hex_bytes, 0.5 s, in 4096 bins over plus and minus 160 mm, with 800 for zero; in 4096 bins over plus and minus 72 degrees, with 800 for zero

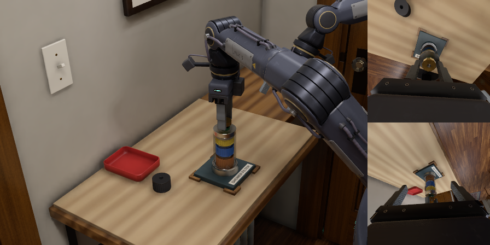R 216 574 1110, -49 83 -24, 44 0 -90, 110. L 74 591 1037, 0 100 0, 34 0 94, 43. Camera 1627, -2 50 87, 100 5 0

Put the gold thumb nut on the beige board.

8008008008008008000007FE8087FF8037FE998BFF
